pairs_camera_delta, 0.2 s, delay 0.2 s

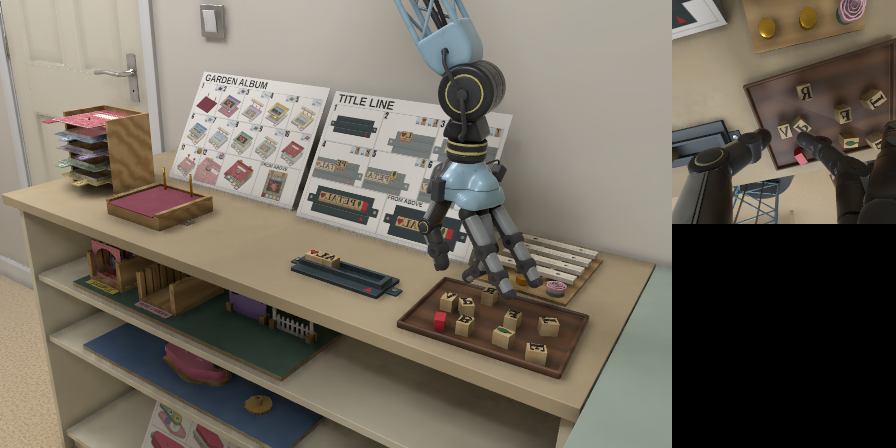R 193 65 996, -2 93 36, 62 29 -73, 33, tips 0 -29 176, 30 125 157, 0 27 178, -30 122 159. Camera 1302, 2 -93 -37

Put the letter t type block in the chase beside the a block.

position x=+90 y=+34 z=-51 rotation rx=+1.0 ry=-30.4 rz=-11.8 grip=+1 thumb thumb_x=+0 thumb_y=+0 thumb_z=+0 index index_x=+0 index_y=+0 index_z=+0 middle middle_x=+0 middle_y=+0 middle_z=+0 ring ring_x=+0 ring_y=+4 ring_z=-4
